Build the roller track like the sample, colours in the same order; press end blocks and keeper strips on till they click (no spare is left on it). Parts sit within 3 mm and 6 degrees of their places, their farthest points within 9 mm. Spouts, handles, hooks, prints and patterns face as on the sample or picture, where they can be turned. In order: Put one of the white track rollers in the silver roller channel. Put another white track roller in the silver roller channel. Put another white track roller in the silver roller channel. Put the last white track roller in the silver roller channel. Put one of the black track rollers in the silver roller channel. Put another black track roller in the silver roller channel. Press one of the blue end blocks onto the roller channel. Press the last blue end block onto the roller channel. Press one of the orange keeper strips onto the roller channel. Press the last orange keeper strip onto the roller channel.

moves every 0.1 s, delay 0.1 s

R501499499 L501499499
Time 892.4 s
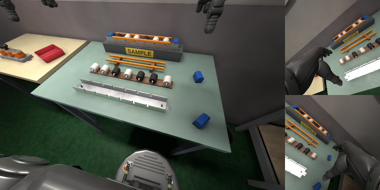C555 R530517312500600500523500597096t515488623i521606624m504606625r487607622l472604602e593498260 L427515332500600500477500403096t515512623i521394624m504394625r487393622l472396602e377505256

B499503499
B497511498
B494523497
L496499498 B491535495
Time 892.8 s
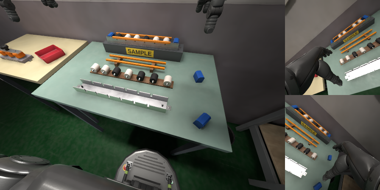C555 R530517312499600500523500597096t515488623i521606624m504606625r487607622l472604602e591498261 L427514332499600500477500403096t515512623i521394624m504394625r487393622l472396602e375505256

B489544493
B487551492
B486555491
B486558491
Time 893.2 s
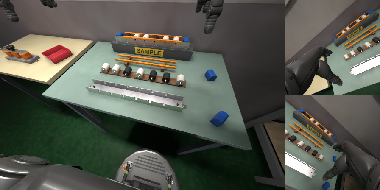C555 R530517312500600500523500597096t515488623i521606624m504606625r487607622l472604602e596498261 L427515332500600500477500403096t515512623i521394624m504394625r487393622l472396602e380505255

B486557491
B487554492
B488548492
B490541493
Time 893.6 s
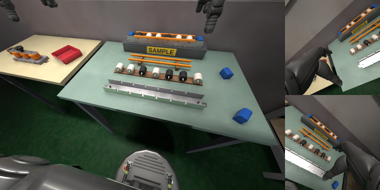C555 R530517312500600500523500597096t515488623i521606624m504606625r487607622l472604602e597498261 L427515332501600500477500403096t515512623i521394624m504394625r487393622l472396602e381505256

B492532495
B495521497
hold
hold
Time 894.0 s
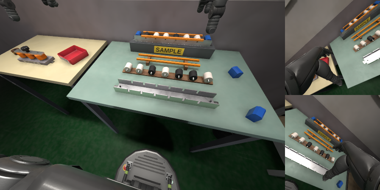C555 R531517312500600500523500597096t515488623i521606624m504606625r487607622l472604602e596499260 L428515332501600500477500403096t515512623i521394624m504394625r487393622l472396602e379504256

hold
hold
hold
hold
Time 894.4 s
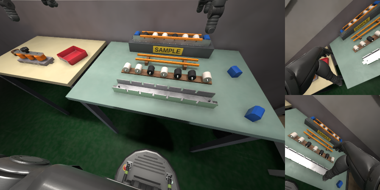C555 R530517312500600500523500597096t515488623i521606624m504606625r487607622l472604602e593498260 L427514332500600500477500403096t515512623i521394624m504394625r487393622l472396602e377504256

hold
R502499498
hold
hold
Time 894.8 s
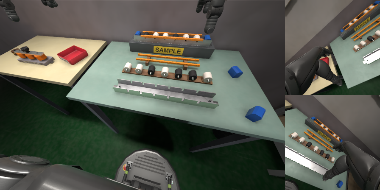C555 R530517312500600500523500597096t515488623i521606624m504606625r487607622l472604602e593498260 L427515332500600500477500403096t515512623i521394624m504394625r487393622l472396602e377505256

hold
hold
Li498500500m500512501r500507501l500501500
Li496500500m500543488r500533498l502518507
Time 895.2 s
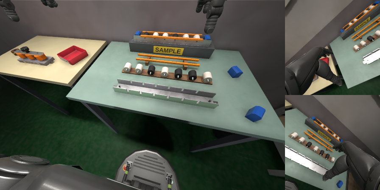C555 R530517312500600500523500597096t515488623i521606624m504606625r487607622l472604602e593498260 L427515332500600500477500403096t515512623i521394624m504394625r487393622l472396602e377505256

Li495500500m501558464r502561474l505549500
Lm502542455r502553453l507562474
Li498500500m502518467r504528453l505541454
Lm501504486r502506474l503514462
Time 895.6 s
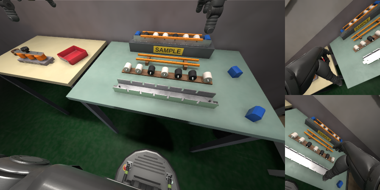C555 R530517312500600500523500597096t515488623i521606624m504606625r487607622l472604602e593498260 L427515332500600500477500403072t515512623i516396624m505454585r490458585l478457590e377505256

Lm500502493r500501492
Lr500500495l500499493
Rm500499500 Lm500500497
Ri498500500m500488501r500494501l500499500 Lr500500498l500500498
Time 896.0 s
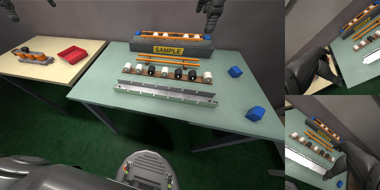C555 R530517312500600500523500597096t515488623i521606624m504606625r487607622l472604602e593498260 L427515332500600500477500403072t515512623i515394624m506457575r490460568l478461561e377505256

Ri496500500m500457488r500467498l502482507 Lr500500499
Ri495500500m502443464r502439474l505451500
Rm502458455r502446453l507438474
Ri498500500m502482467r504472453l505458452
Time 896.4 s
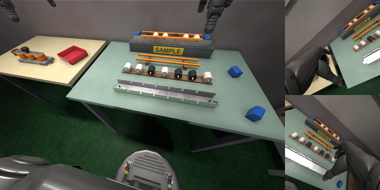C555 R530517312500600500523500597076t515488623i517605624m505552601r487554607l474566607e593498260 L427515332500600500477500403072t515512623i515394624m506456574r490460566l478461560e377505256

Rl503486463
Rm500498493l500502483
Rl500501496
Rm500500497r500500498l500501497
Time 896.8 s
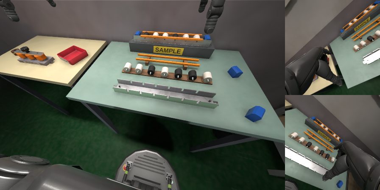C555 R530517312500600500523500597071t515488623i515605624m506543576r490540570l478539562e593498260 L427515332500600500477500403072t515512623i515394624m506456574r490460566l478461560e377505256

Rr500501496l501500498 L497499499
L490500499500500498500
L482502499500500497500e491511495
L474505500499500496500e489515493
